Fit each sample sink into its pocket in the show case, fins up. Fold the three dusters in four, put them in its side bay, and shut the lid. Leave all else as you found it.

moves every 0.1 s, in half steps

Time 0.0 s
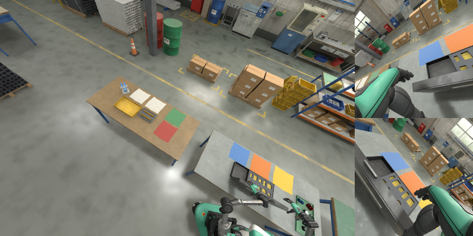C560 R833848201500600499517501598096t515488623i521606624m504606625r487607622l472604602e835857116 L739840240501600500482500402096t515512623i521394624m504394625r487393622l472396602e653818209

hold
R486494509504500498500 L480496504504500498500
R467486524510500498500 L452492510510500498500
R449480534513500498500 L433488514513500498500
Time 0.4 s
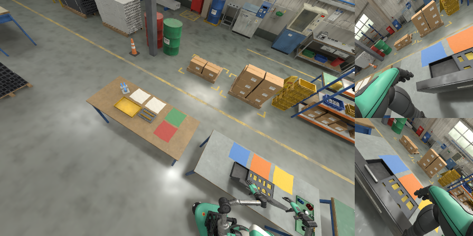C560 R828847204501600504517496598096t515488623i521606624m504606625r487607622l472604602e835855116 L733839242502600505482505402096t515512623i521394624m504394625r487393622l472396602e648818209

R445478536514500497500 L427488514513500498500
R447478536515500498500 L427488514513500498500
R450480536515500498500 L430490514515500498500e429508483
R452480537515500498500 L431488512515500498500
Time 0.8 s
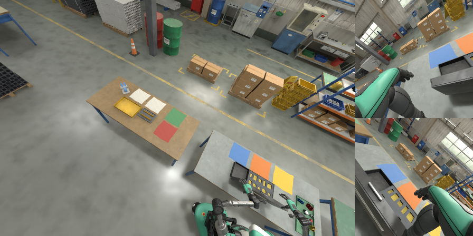C560 R817842213503599515517485597096t515488623i521606624m504606625r487607622l472604602e835850119 L717837245503599516482516403096t515512623i521394624m504394625r487393622l472396602e632820207

R450480536515500498500 L431488512513500498500
R449478537515500498500 L430488514513500498500
R449480537515500498500 L428490515514498500500
R450480536515500498500 L430490514515498498500
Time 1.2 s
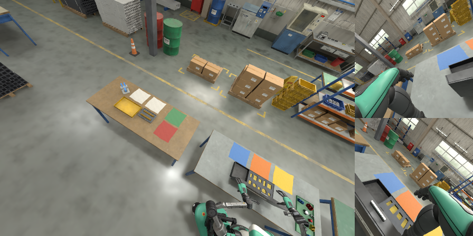C560 R806838221505597526517474595096t515488623i521606624m504606625r487607622l472604602e835844122 L702835249505596526483527405096t515512623i521394624m504394625r487393622l472396602e618825202

R449482534515500498500 L430490514514500497500e438522467
R450480536515500498500 L430490514513500498500
R450480536515500498500 L430488514513500498500
R449482537514500497500e491468527 L430490514513500498500
